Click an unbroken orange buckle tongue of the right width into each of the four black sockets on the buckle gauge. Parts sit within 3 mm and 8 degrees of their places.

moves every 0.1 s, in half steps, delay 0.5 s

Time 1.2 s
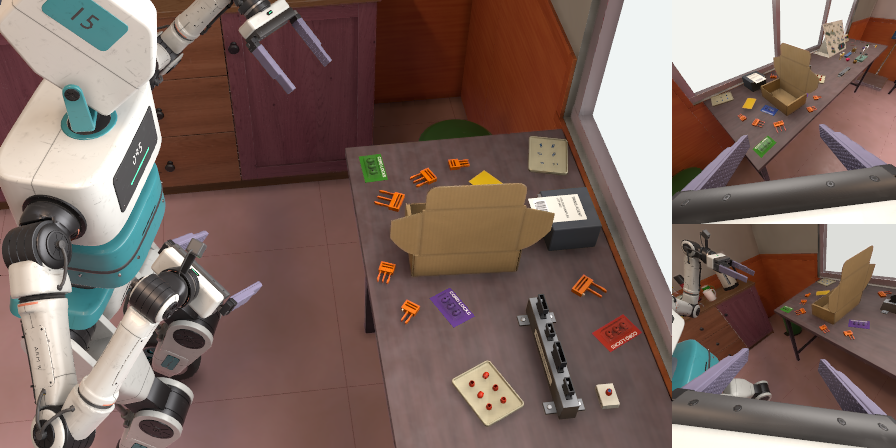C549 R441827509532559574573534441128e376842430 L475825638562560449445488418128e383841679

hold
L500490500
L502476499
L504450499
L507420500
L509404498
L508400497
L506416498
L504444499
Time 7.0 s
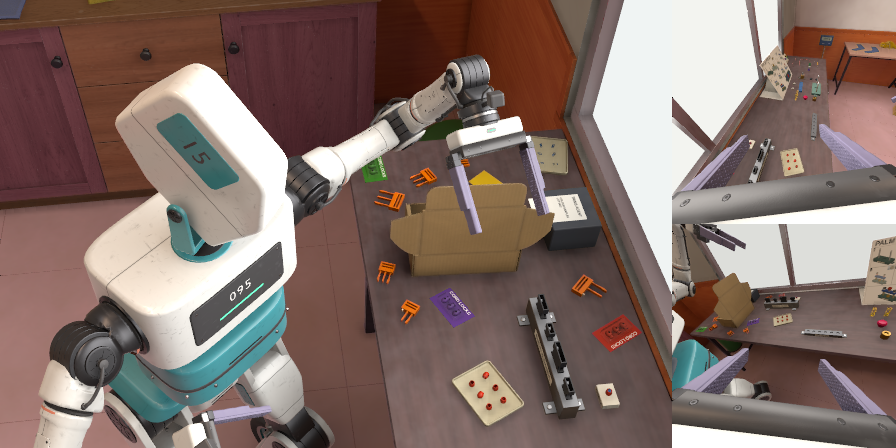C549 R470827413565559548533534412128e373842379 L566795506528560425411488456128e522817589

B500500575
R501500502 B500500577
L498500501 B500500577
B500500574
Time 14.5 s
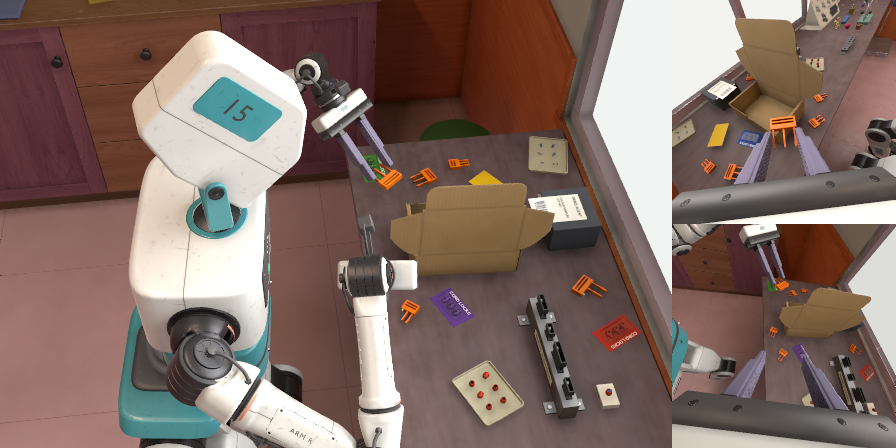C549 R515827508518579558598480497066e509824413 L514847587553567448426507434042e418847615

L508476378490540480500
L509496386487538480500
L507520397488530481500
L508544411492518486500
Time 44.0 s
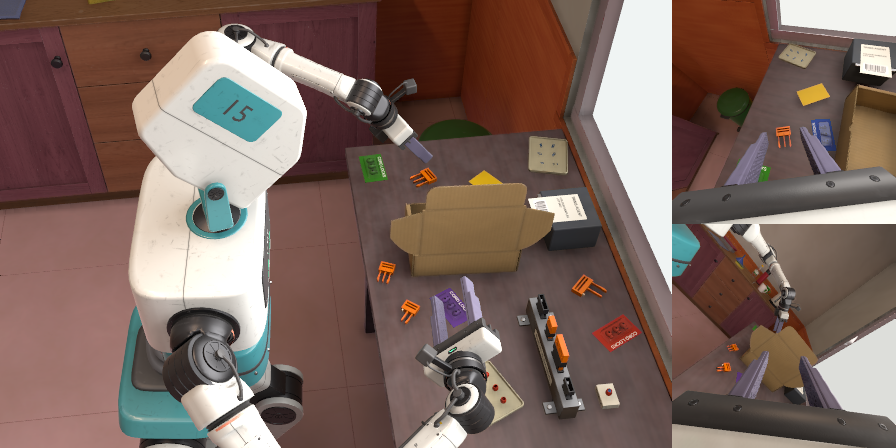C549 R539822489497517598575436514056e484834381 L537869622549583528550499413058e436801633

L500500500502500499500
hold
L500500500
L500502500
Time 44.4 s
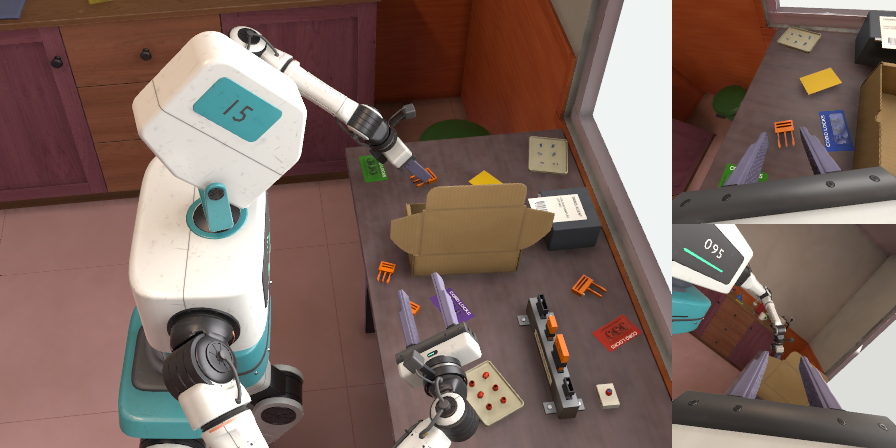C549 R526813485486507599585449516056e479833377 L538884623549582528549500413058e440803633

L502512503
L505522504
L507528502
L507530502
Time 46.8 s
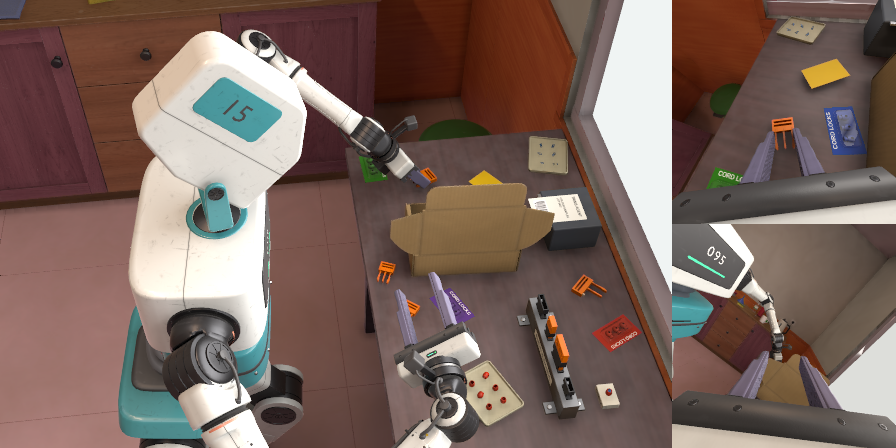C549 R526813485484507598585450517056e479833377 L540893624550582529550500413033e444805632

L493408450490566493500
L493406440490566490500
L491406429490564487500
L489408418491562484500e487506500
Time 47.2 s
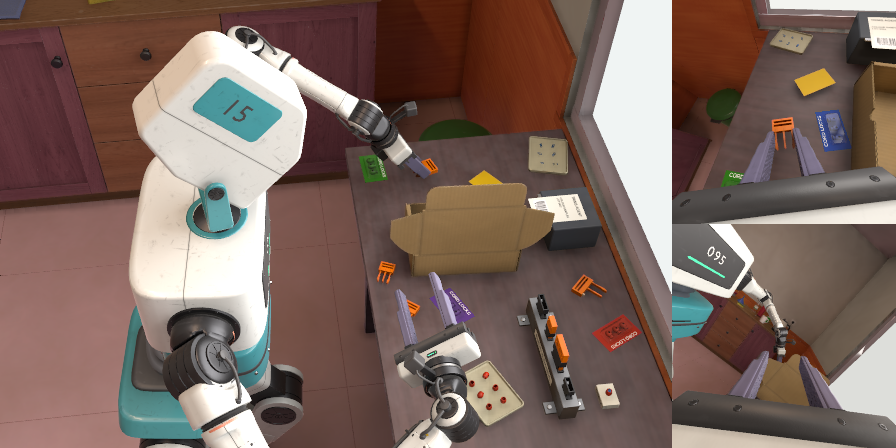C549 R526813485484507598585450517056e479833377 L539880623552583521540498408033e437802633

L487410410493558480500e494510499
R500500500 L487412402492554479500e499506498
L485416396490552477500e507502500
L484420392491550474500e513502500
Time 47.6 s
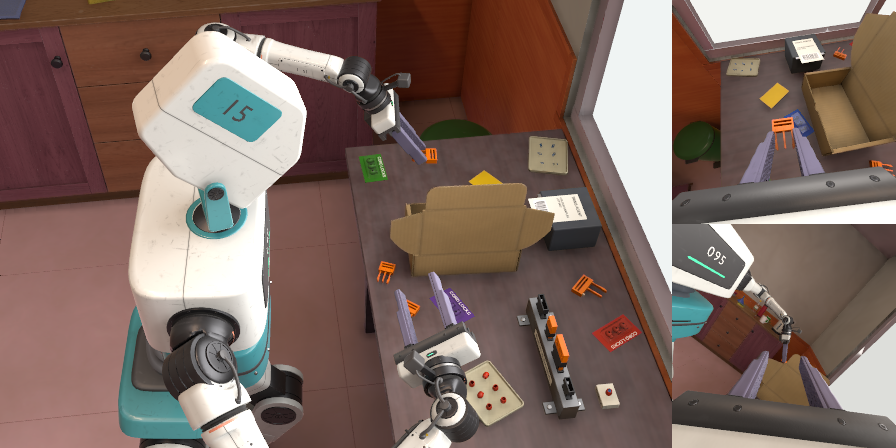C549 R526813485484507598585450517056e479833377 L538860612558581489494491401033e425800632

L483426388491548472500e516500501
L483432385490544470500e521498502
L485436381489542468500e526498501
L484442379488540467500
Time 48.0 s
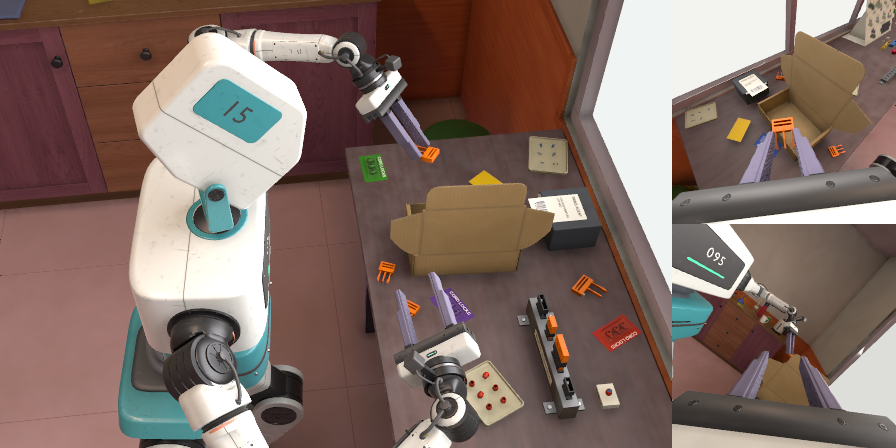C549 R526813485484507598585450517056e479834377 L535839593557571459451490413033e423801632

L483448378488538467500
L484454376485536464500
L484462376484536459500
L484472376483534458500
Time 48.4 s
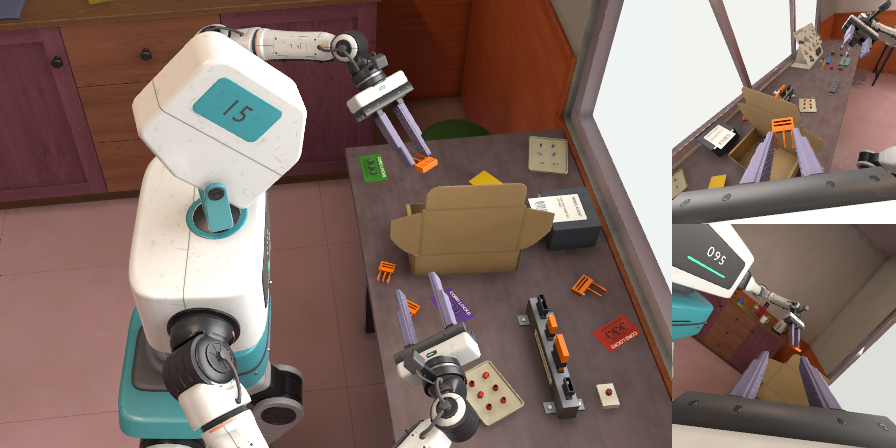C549 R526813485484507598585450517056e479833377 L531821565550554433420501440033e428801633

L486486375483532458500e579496488
L488502378481528459500e591504484
L492524393486518468500
L498542414490510480500
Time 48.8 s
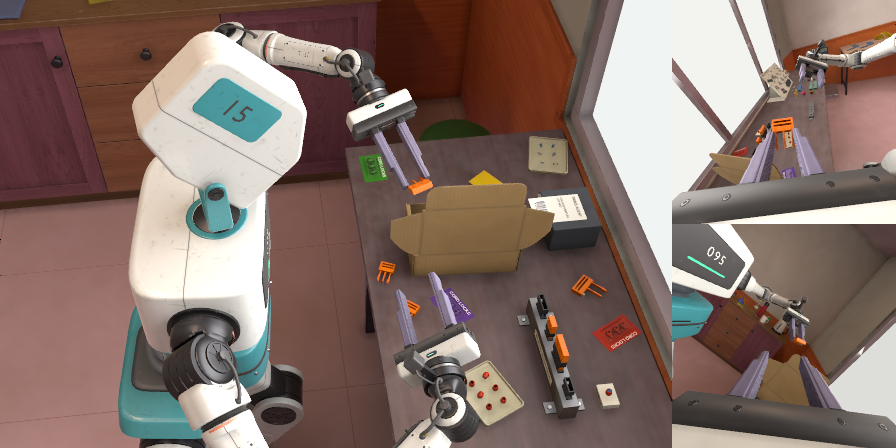C549 R526813485484507598585450517056e479833377 L528811541542537417409517462033e435800633

L499540446494504489500
L502532473
L500518490
hold
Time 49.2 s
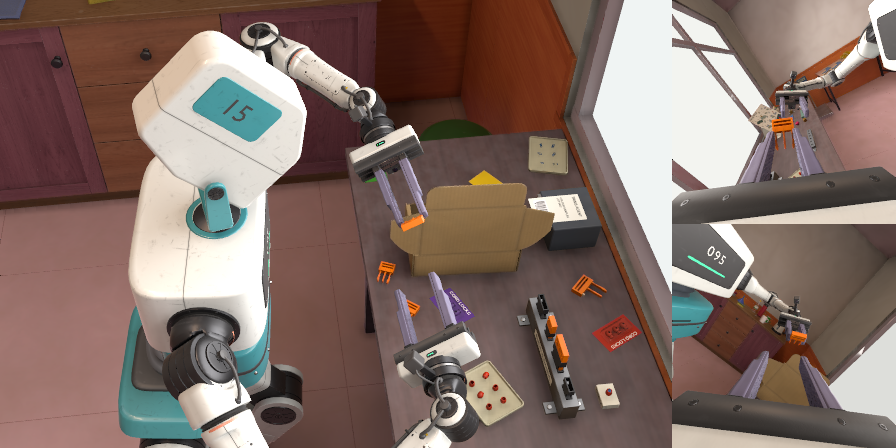C549 R526813485484507598585450517056e479833377 L525807513528515405412543481033e453799631

L500502500
hold
R500500503
R498500511
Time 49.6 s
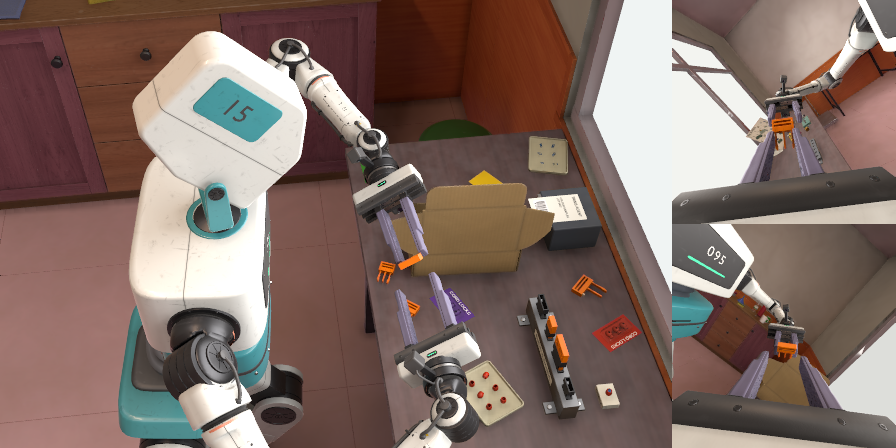C549 R526813485484507598585450517056e479833377 L524815500525507403415550482033e465806627

R497500522500502500500
R494500532
R495500536
R495502536
R496502531
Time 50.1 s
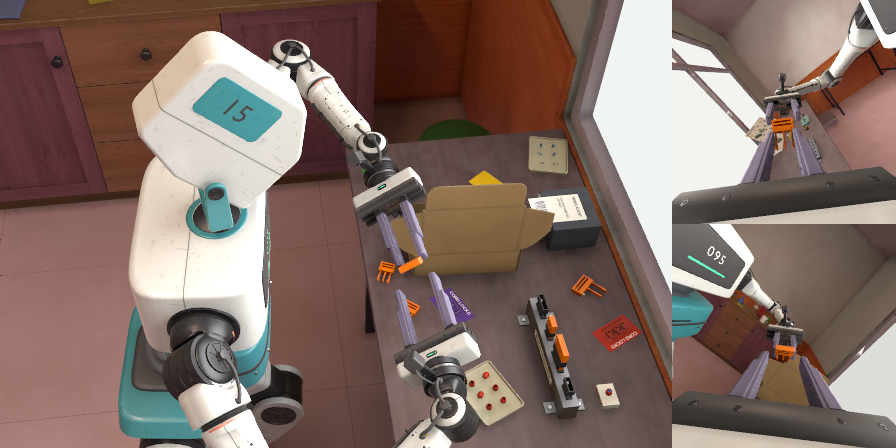C549 R526813485484507599585450517056e479833378 L524816500525508403415550482033e465807626

R497500522
R500502513
R499502506
hold
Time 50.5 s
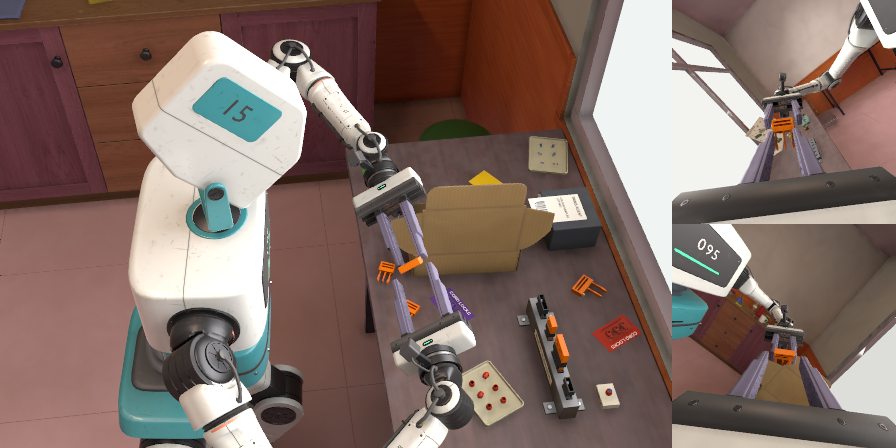C549 R525813492485507599585450516056e481834379 L524816500525508403415550482033e465807626

hold
R500500500500500500472
hold
hold
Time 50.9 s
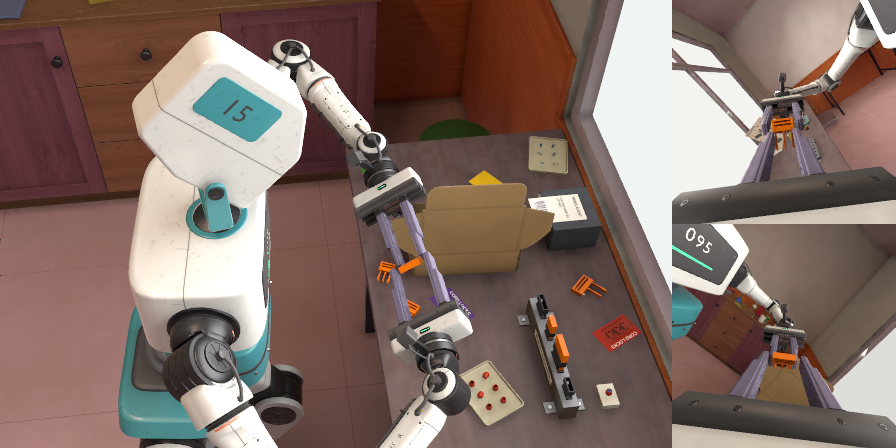C549 R524813497485507599585450516056e483835382 L524816500525508403415550482033e465807626

hold
hold
hold
hold
hold
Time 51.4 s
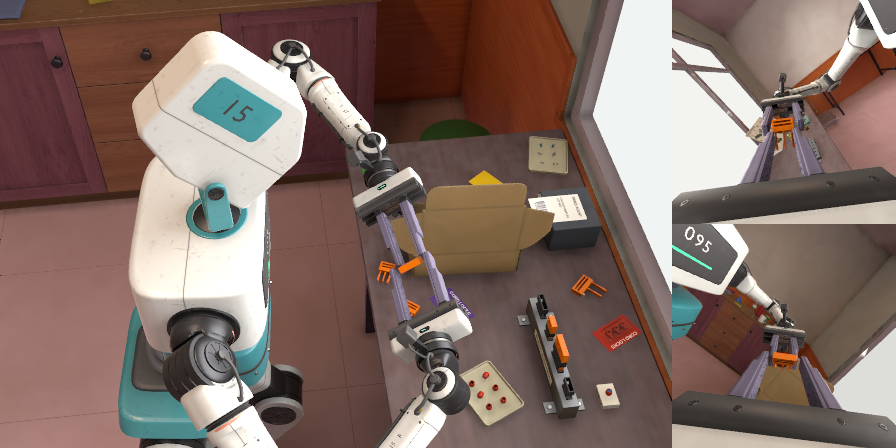C549 R524813497485507599585450516040e483835382 L525816500525508403415550482033e465807626

L500500500500502500517
hold
hold
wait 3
R502498493501504502500 L498500507
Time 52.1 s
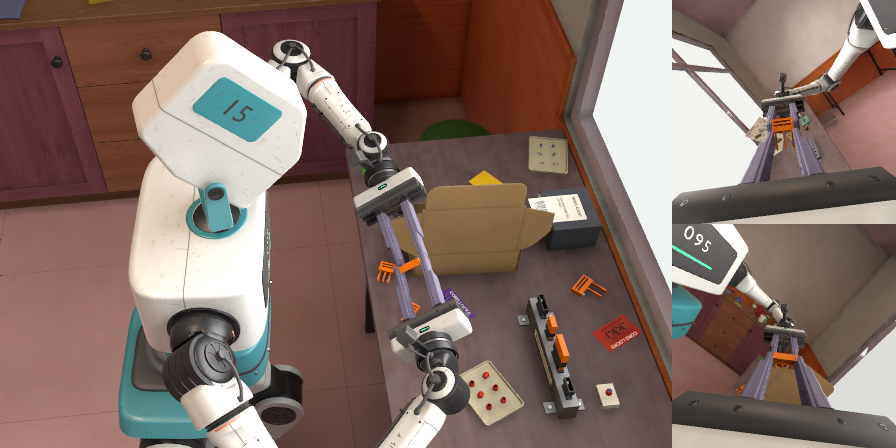C549 R524813497485507599585450516039e483835382 L525816500524508403415550483033e465807626

R504498485505508504500 L496498518
R510492473514516509500 L492492539
R520482463525528516500 L487484562
R530480467534534525500 L486466578
R542482483544534535500 L490440583500500500500
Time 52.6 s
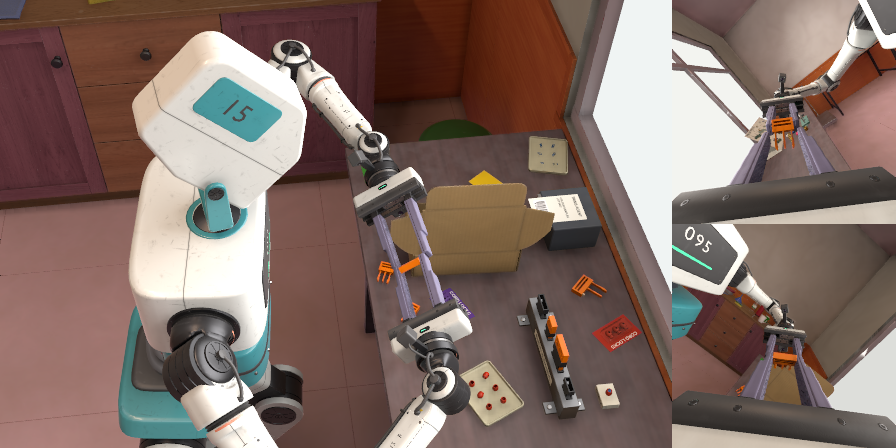C549 R524813497485506599585450516039e483835381 L524816500524508403415550483050e464807627

R553488497550532540500 L497424572
R556494505551530541500 L502422556
R558502511553528543500 L505434536
R560510520552526546500 L504454522
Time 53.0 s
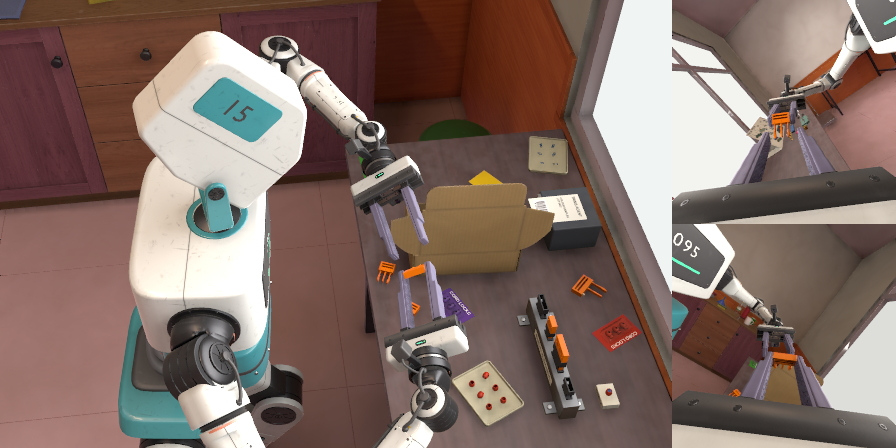C549 R527811491498496600590456500039e474838377 L523814508524508403415550483050e456805630

R568518527548526547500 L503476510
R575524533541530547500 L501490504
R586536541520532543500
R596550551492532536500
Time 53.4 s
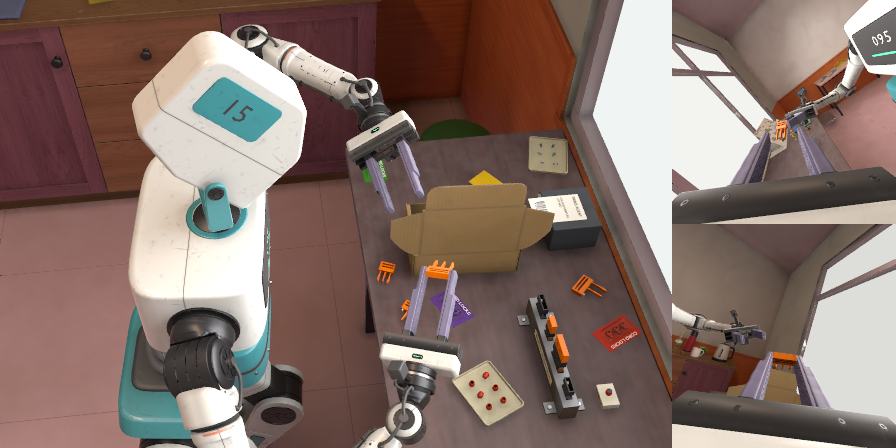C549 R537809490528465590594489467039e463853383 L522799524525508403415550483050e444801632

R597558555468530527500e590476523
R593564553453526521500
R586572551445522524500
R584580545447520530500
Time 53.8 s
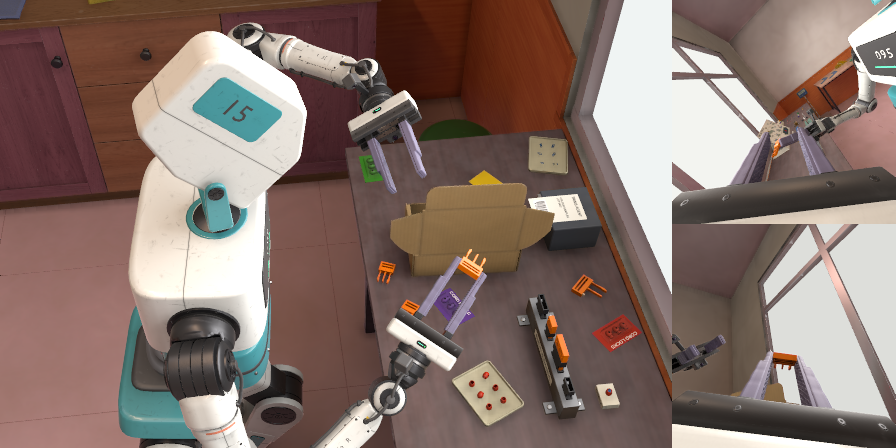C549 R555814496564454562577540451039e457873414 L522793527524508403415550483050e443800632

R579584541450520537500
R568586537454522545500e586434568
R554586529456522551500e572434586
R540584523458520554500e561430594
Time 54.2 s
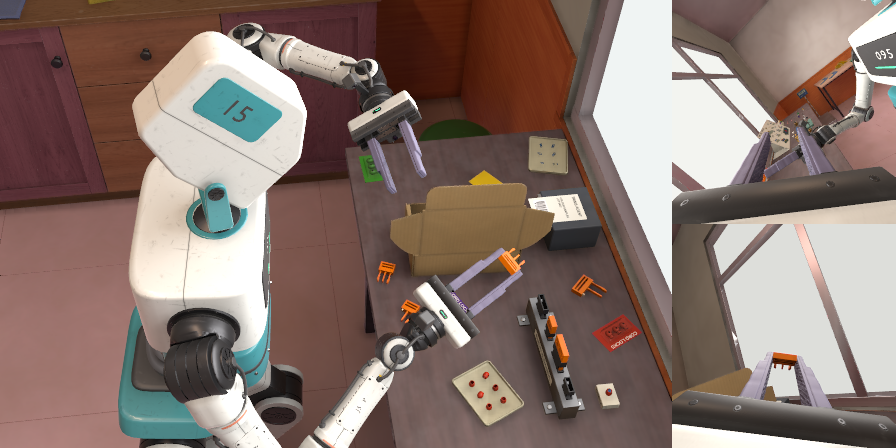C549 R575827508583482553555538426039e479865418 L522793527524508403415550483050e443800632

R526574515463518553500
R513560508470518550500
R506540501476514538500
R500522497482508523500
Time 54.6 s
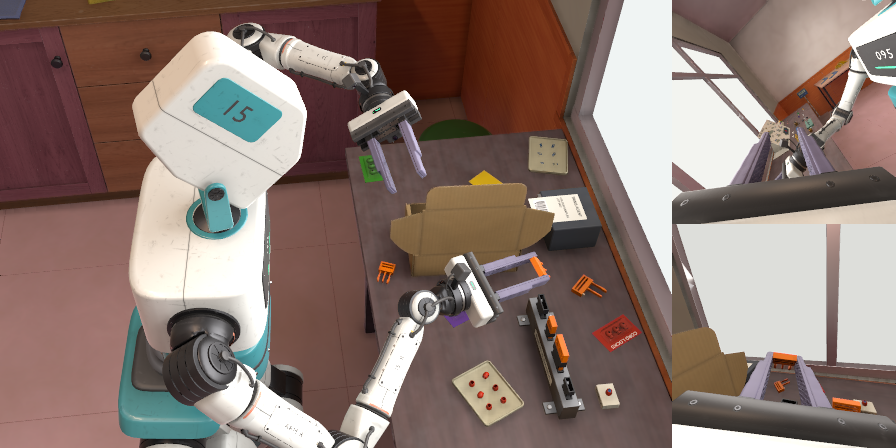C549 R589843516589519541536524410039e494854427 L522793527524508403415550483050e443800632

R500510497490504510500
hold
hold
hold
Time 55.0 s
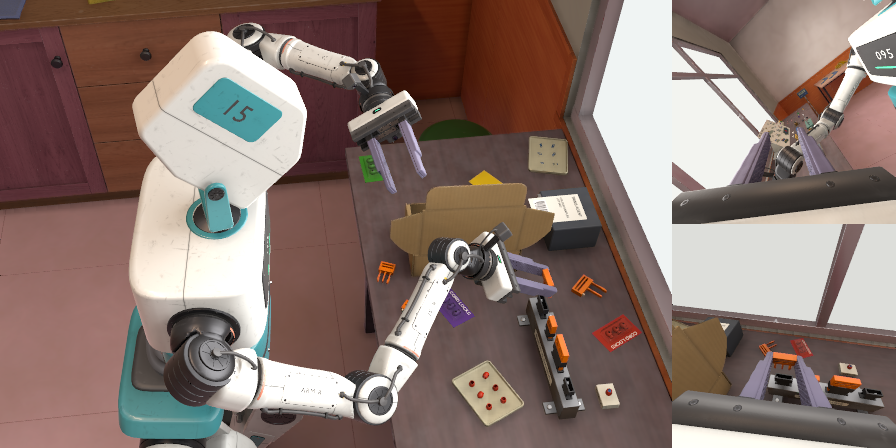C549 R596860521577561517516507402039e505839448 L522793527524508403415550483050e443800632

hold
R502504499
R500508497
R500514497
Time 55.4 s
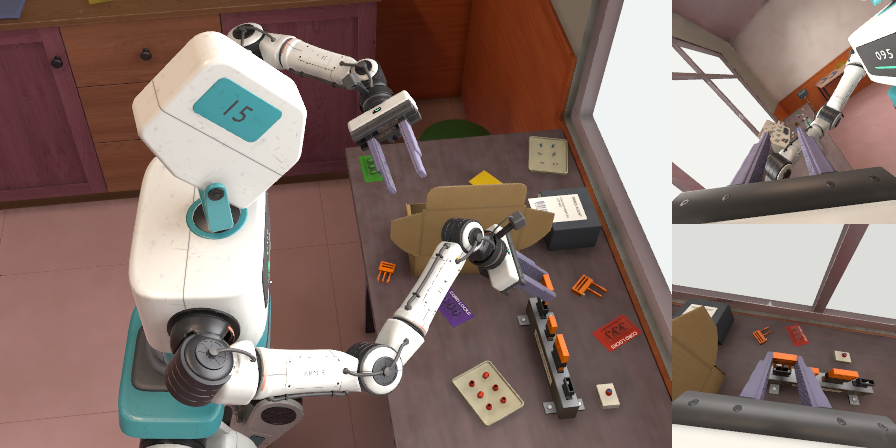C549 R596863520570571508512500401039e506833455 L522793527524508403415550483050e443800632

R500518500
hold
R500504500
hold
hold
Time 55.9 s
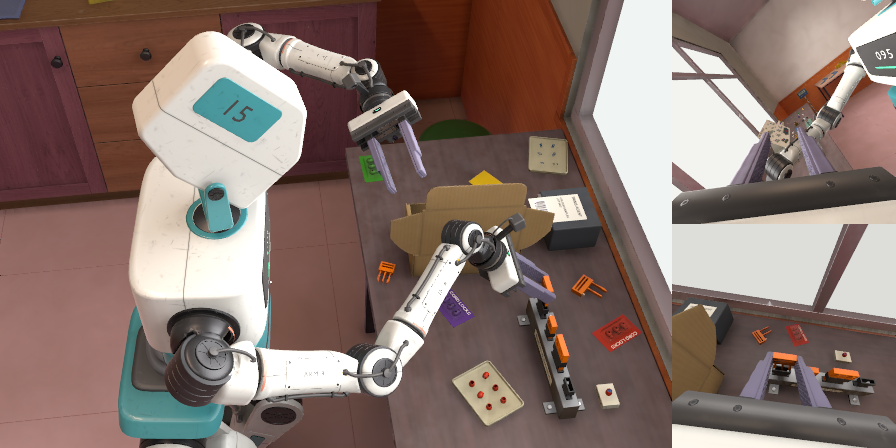C549 R596865520570570509512500401039e506834455 L522793527524508403415550483050e443800632

R500512500
R500522500
R500524500
R500522500
R500522500
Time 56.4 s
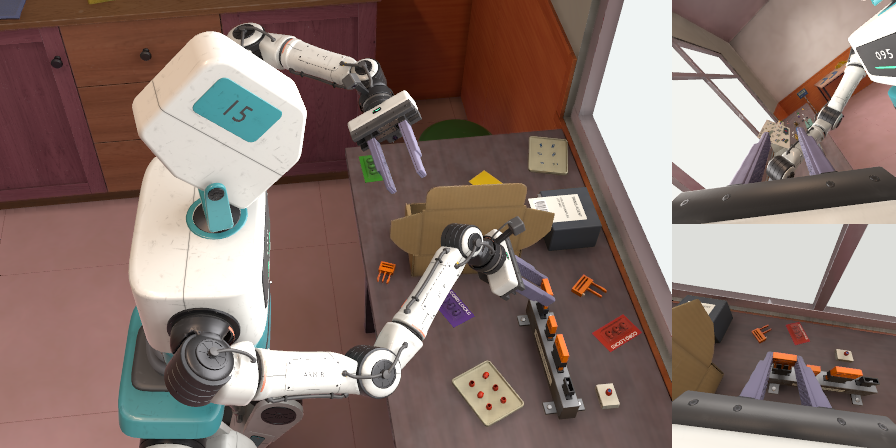C549 R596866520570570509512500401039e505834455 L522793527524508403415550483050e443800632

R500520497500502503500
R501520494
R501528492499502506500
R502538489496502508500
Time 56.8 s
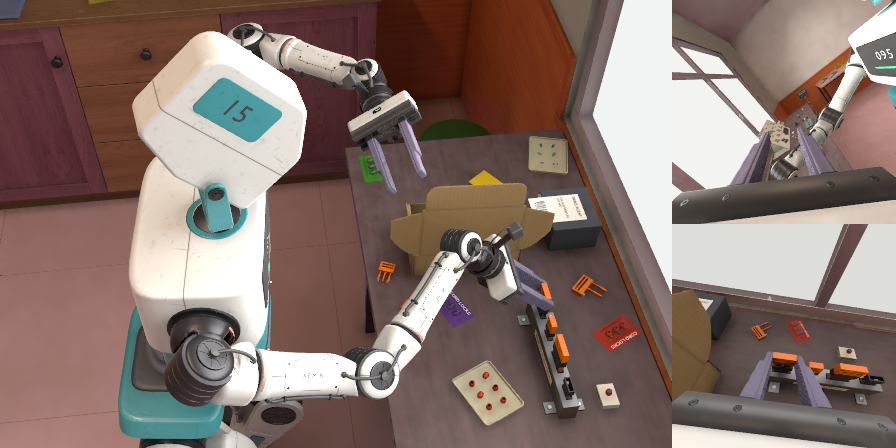C549 R596871520571570508512500401039e504836455 L522793527524508403415550483050e443800632

R499548486496502511500
R501550484
hold
hold
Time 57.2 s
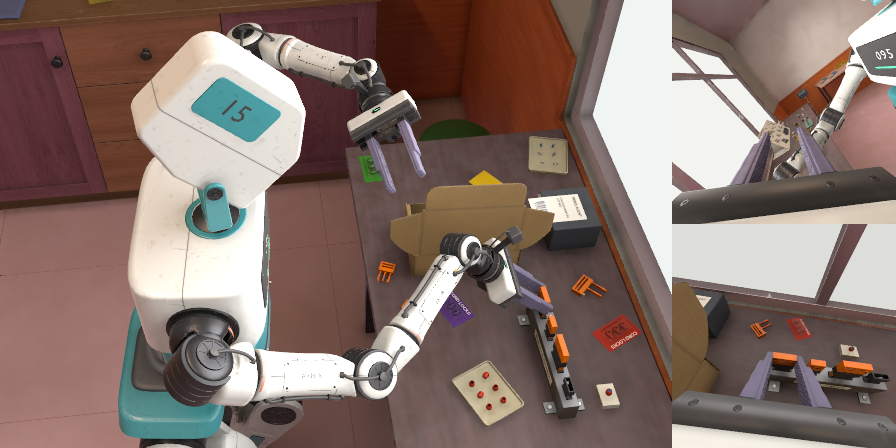C549 R596873520571570508511500401039e504837455 L522793527524508403415550483050e443800632

R501554484
R500556483496504511500
R500560483495504514500
R500564483 L508502501
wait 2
R498568481
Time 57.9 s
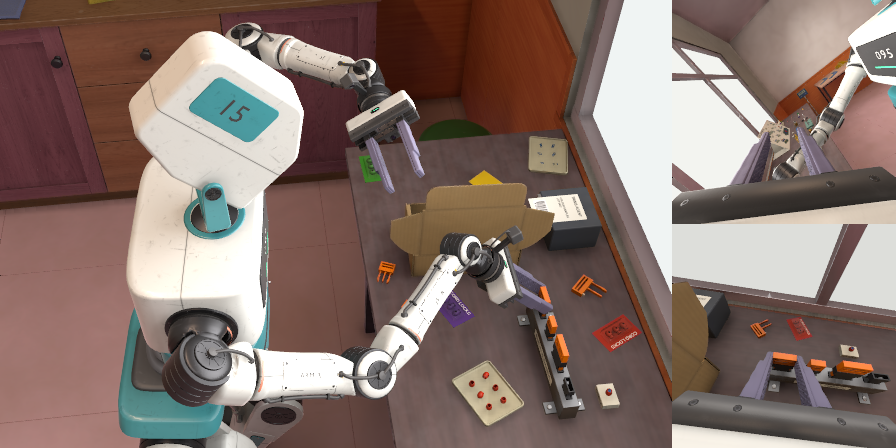C549 R596873520571570508512500401039e504836455 L521793527524508403415550483050e443800632

R497570480
R499574478495504516500
R499576478
hold
hold
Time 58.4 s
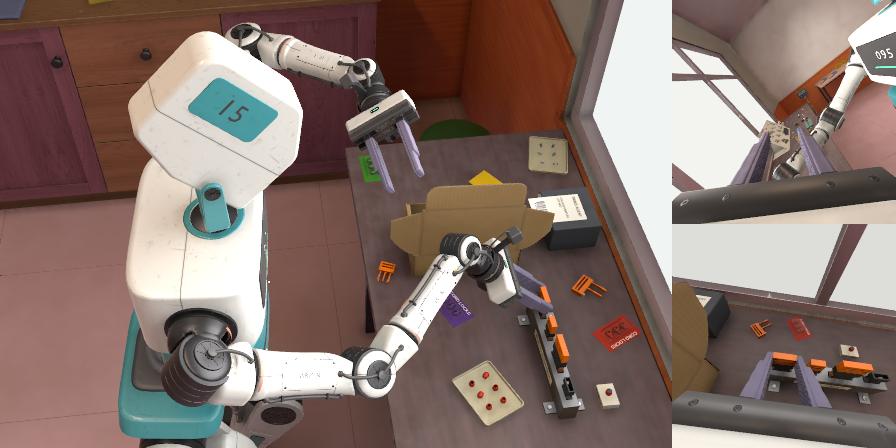C549 R596873520571570508512500401039e504836455 L521792527524508403415550483050e443800632

R496578478495504514500
R496578478496504511500
R496580478495504516500
R496580478494504522500
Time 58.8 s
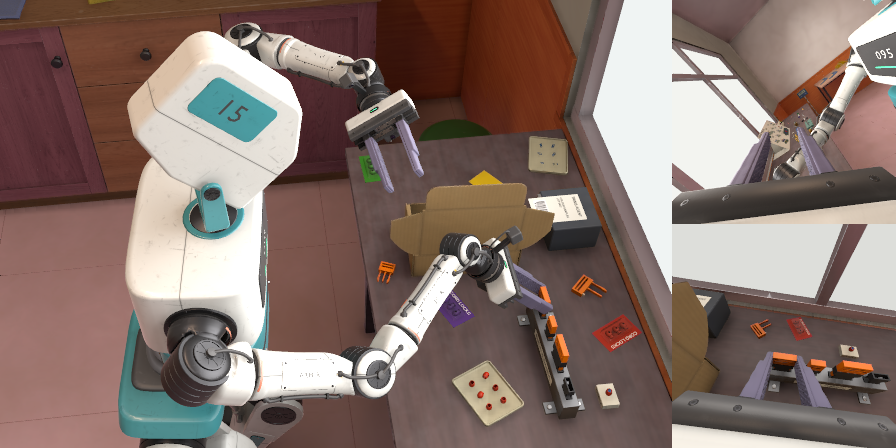C549 R596873520571570508512500401039e504836455 L521792527524508403415550483050e443800632

R496580478494504525500
R496578478494504525500
R496578478494504519500
R496578478494504515500
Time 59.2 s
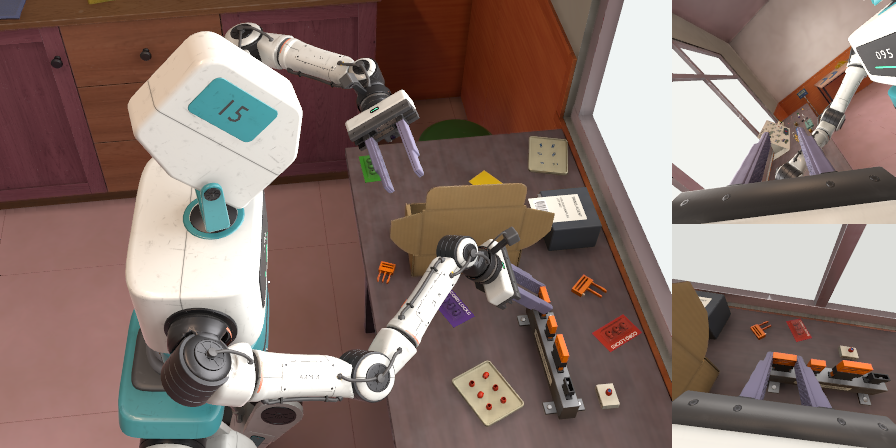C549 R596873520572569509512500401039e504838454 L521792527524508403415550483050e443800632

hold
R496578478495504516500
hold
hold
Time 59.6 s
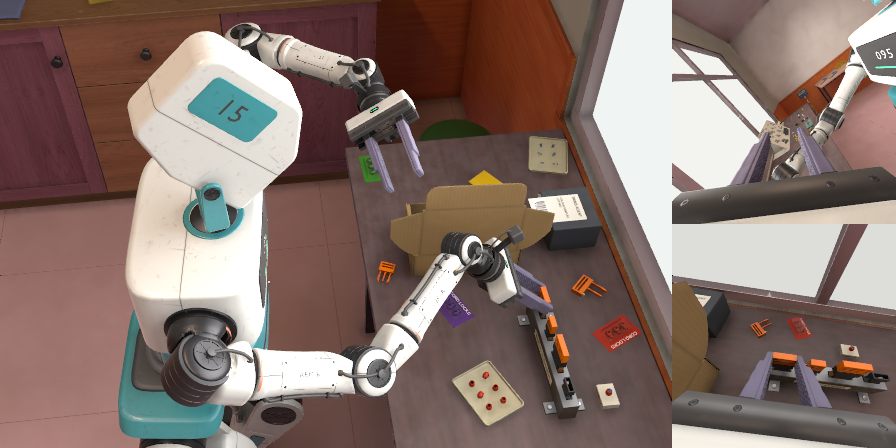C549 R596873520570571508512500401039e504836456 L521792527524508403415550483050e443800632

R496580478495506516500
R496582478495506514500
R496582478495504516500
R496582478494504522500
R496582478495504526500
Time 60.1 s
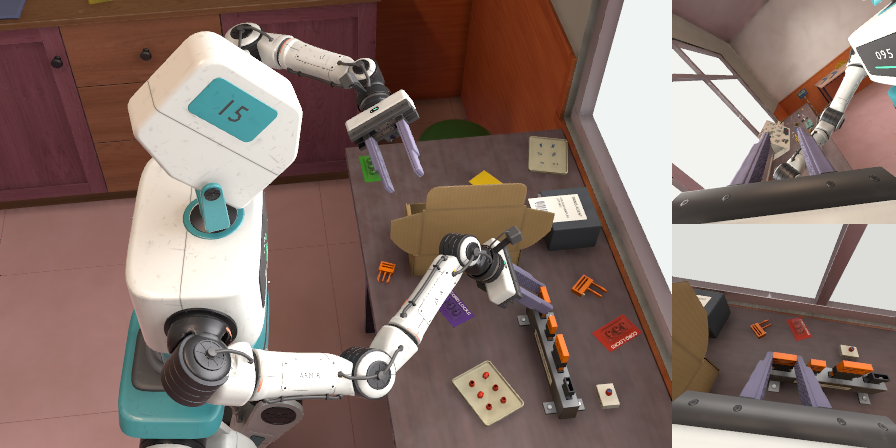C549 R596873520571570508512500401039e504837455 L521792527524508403415550483050e443800632

R496582478494504525500
hold
R496582478495504516500
hold
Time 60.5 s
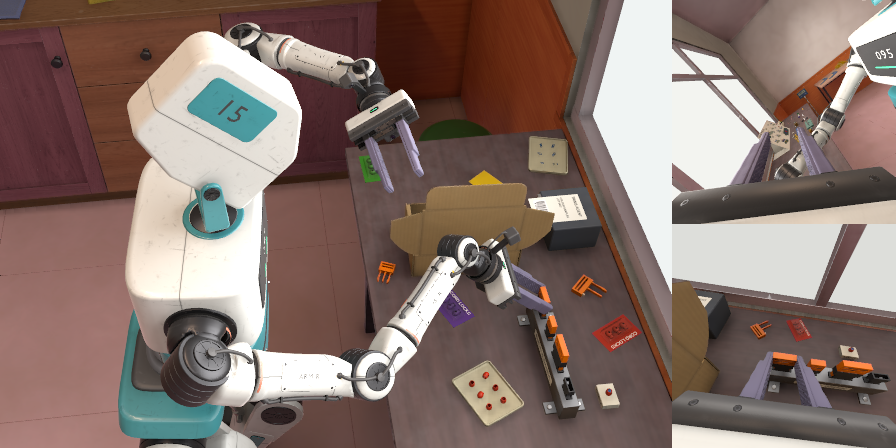C549 R596873520571570508512500401039e504837455 L521792527524508403415550483050e443800632

hold
R498558484497504512500
R500536490499502508500
R501518494499502506500
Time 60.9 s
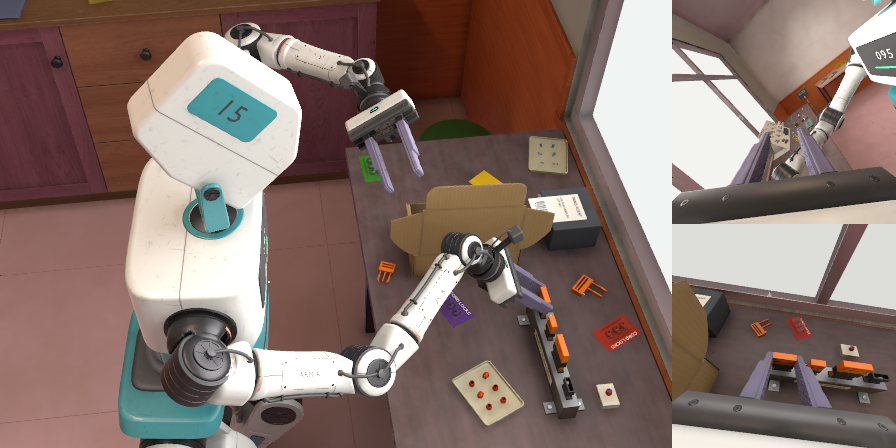C549 R596873520570571508512500401039e504836456 L521792527524508403415550483050e443800632

R500504500500500503510
R500500500500500500508
hold
hold
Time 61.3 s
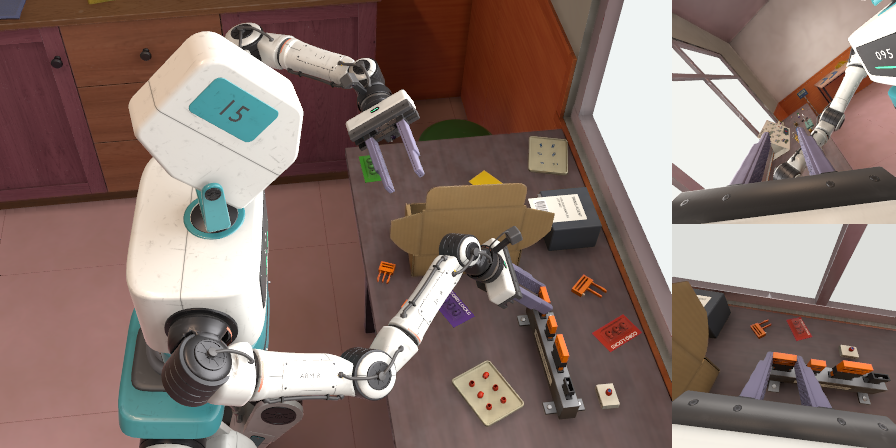C549 R596873520571570508512500401039e504837455 L521793527524508403415550483050e443800632

hold
R500500500
hold
R500498500
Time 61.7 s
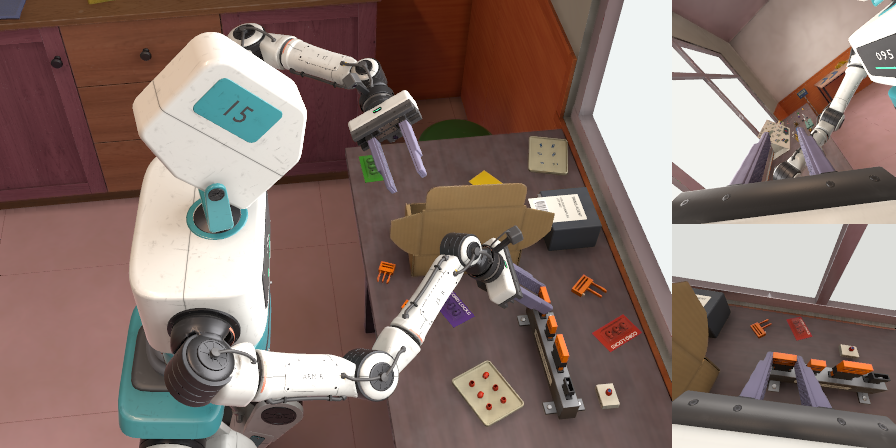C549 R596873520570571508512500401039e504837455 L522793527524508403415550483050e443800632

R500494500500500500481
hold
hold
hold
hold
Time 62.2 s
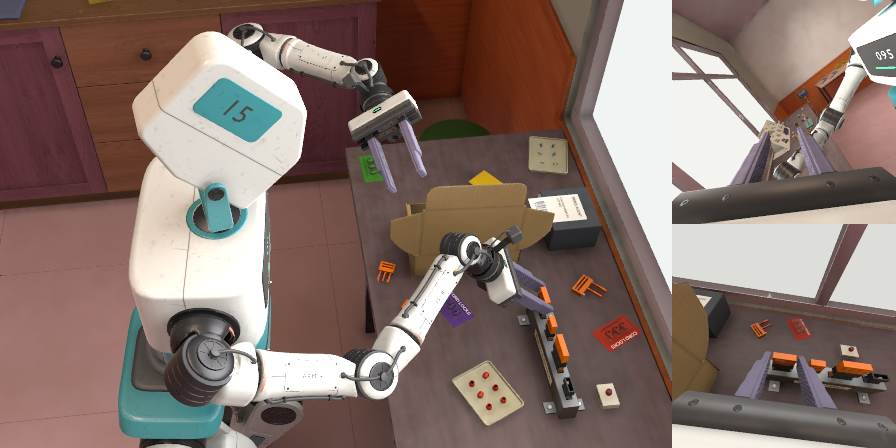C549 R596873520570570508512500401047e504836455 L522793527524508403415550483050e443800632

hold
R502504499
R502514496500502503500
R501524492499502506500
R502534489498502507500
R502544486497504510500
R501552484496504511500
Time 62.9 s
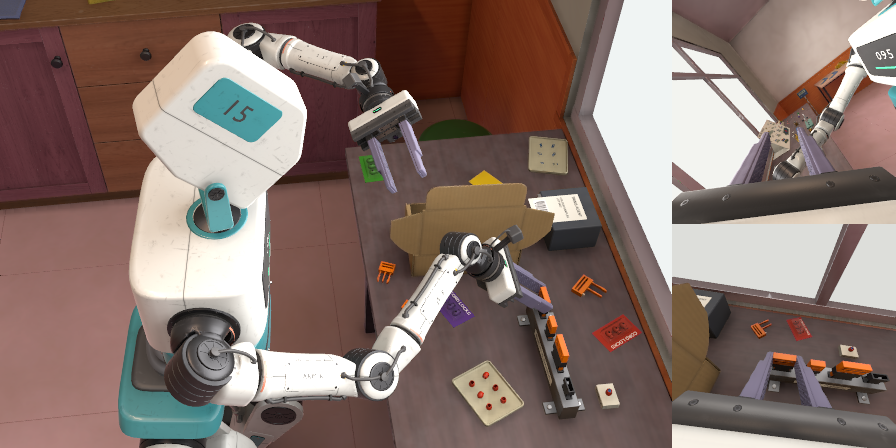C549 R596872520570571508512500401039e504836455 L522793527524508403415550483050e443800632

R502554483
hold
hold
R502532489498502507500
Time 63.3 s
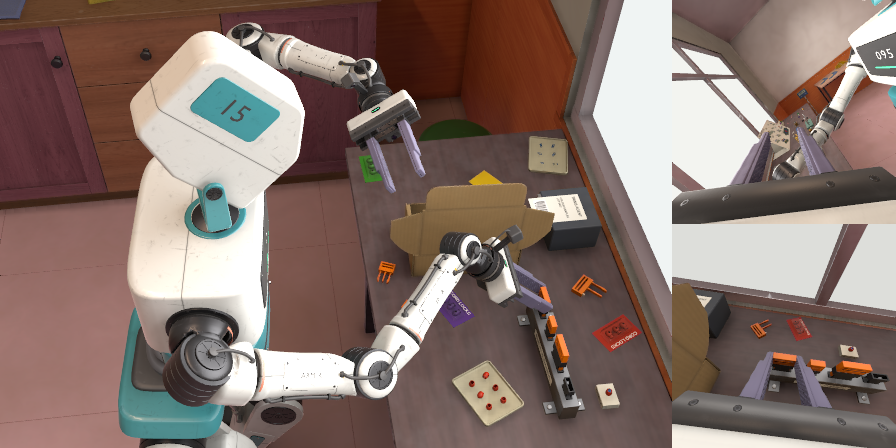C549 R596872520570571508512500401039e504836455 L521792527524508403415550483050e443800632

R502512496500502503500
R502500499501500502500
R501492502502500499500
R501490502
hold
